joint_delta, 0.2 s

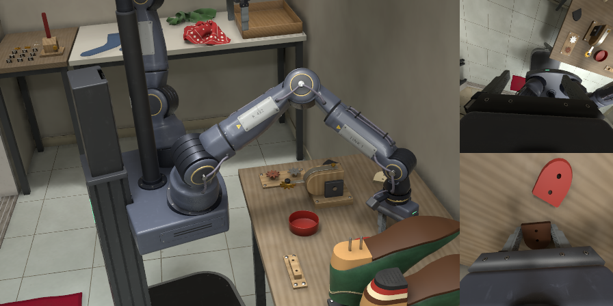R joints -3 62 -66 73 44 61 106, 515 -467 14, 0 0 -100, -31 95 0, 60. L joints -32 6 2 69 -18 115 29, 340 164 465, 0 0 -100, 0 -100 0, 110. Torso joints 482. Base. Camera -251 -1455 990, 27 82 -50, 94 -35 -7

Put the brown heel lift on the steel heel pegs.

R499501500499499501502490 B500500500
